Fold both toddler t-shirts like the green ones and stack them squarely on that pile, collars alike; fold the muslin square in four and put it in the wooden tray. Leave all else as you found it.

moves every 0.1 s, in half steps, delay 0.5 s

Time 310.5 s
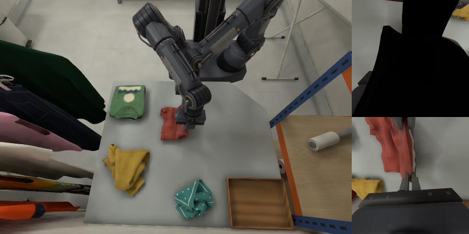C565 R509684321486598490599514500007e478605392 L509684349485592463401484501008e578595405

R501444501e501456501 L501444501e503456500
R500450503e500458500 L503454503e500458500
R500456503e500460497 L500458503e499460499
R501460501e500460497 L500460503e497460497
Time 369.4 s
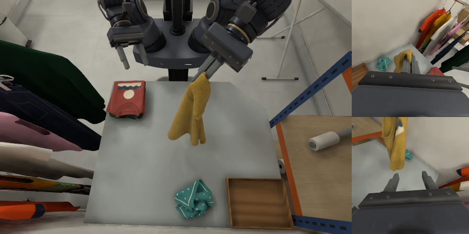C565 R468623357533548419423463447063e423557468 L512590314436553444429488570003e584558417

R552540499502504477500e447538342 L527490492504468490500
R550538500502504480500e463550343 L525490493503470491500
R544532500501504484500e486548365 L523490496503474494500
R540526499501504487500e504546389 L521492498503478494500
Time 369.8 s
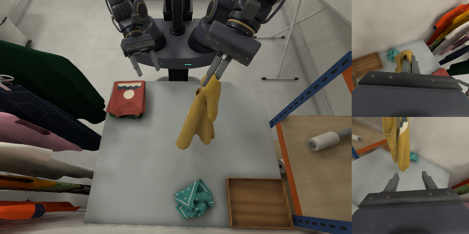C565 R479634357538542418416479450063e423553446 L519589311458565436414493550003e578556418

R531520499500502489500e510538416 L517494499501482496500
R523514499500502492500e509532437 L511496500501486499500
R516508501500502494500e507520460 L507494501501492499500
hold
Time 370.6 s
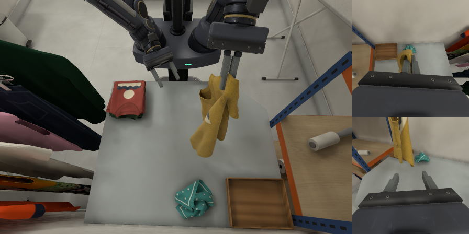C565 R495646355543535417411500454063e417569402 L528587307487570430402500518003e574554416

hold
R501500501
hold
hold
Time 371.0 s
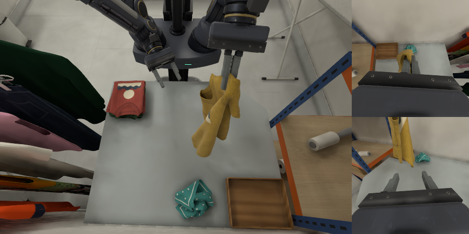C565 R496646355543535417411500455063e417569401 L528586308488571430402500518003e574554416

hold
hold
hold
hold
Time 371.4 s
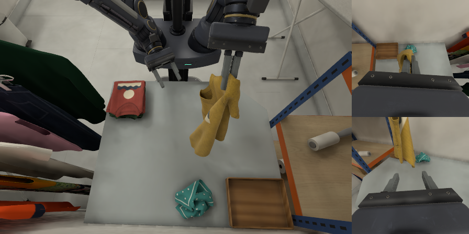C565 R496646355543535417411500455063e417569401 L528587307488571430402500518003e574554416

hold
hold
hold
hold
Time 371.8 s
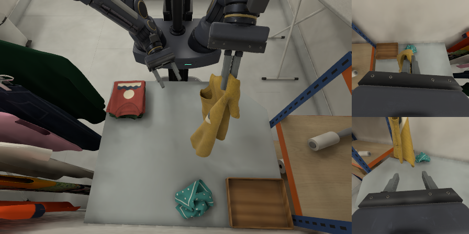C565 R496646355543535417411500455063e417569401 L528587307487571430402500518003e574554416

hold
hold
hold
hold
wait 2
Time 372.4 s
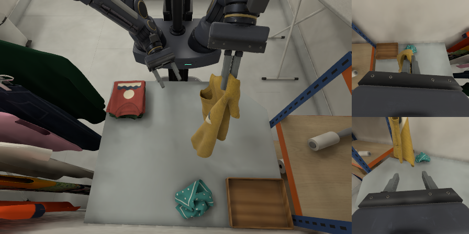C565 R496646355543535417411500455063e417569401 L528587307487571430402500518003e574554416

hold
hold
R510494495499498499500
R521490486494496497497
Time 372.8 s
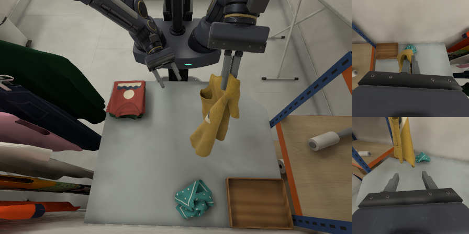C565 R496646355543535417411500455063e417569401 L528587307487571430402500518003e574554416

R533486473491496495500
R542482463490494493500
R545480460487494493500
R545482460487494493500
R544486462486494492496
R542488460486492492494
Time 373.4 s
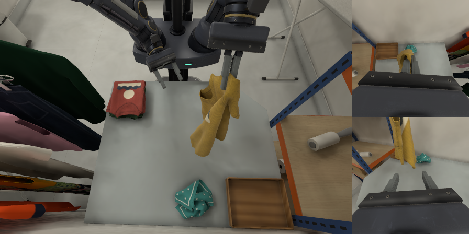C565 R498646354544533417412500453063e418570400 L528586308487571430402500518003e574554416

R540490460487492493500
R537492460488494492497e506542462
R537496460490494493500
R534498461491496495500
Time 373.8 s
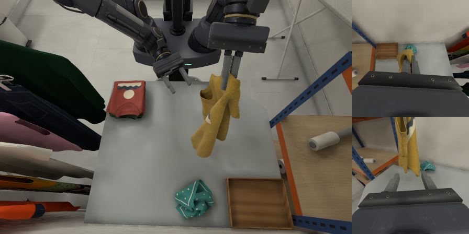C565 R508642344549523416414500449056e422577389 L528587307488571430402500518003e574554416

R534498461494496497500
R531500461497498497496
R527502462
R526506464500500500500
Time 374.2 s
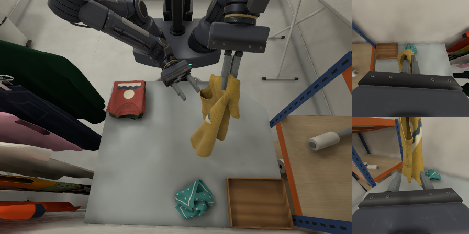C565 R515640336554514417416500446051e424582383 L528587308487571430402500518003e574554416

R520506472
R513504480
R505502491
hold
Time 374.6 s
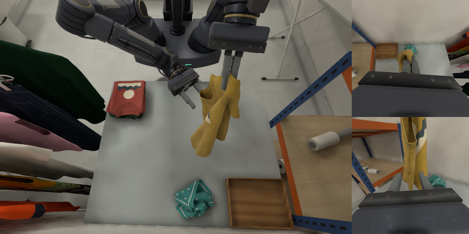C565 R522640328556509418418500443047e427588377 L528587307487571430402500518003e574554416

hold
hold
hold
R499498501500500500483
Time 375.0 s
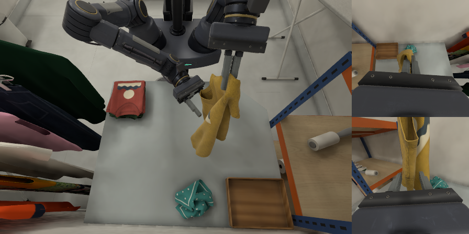C565 R527642321556509418417500444047e431591374 L528587307487571430402500518003e574554416

R497498500500500500468
hold
hold
hold
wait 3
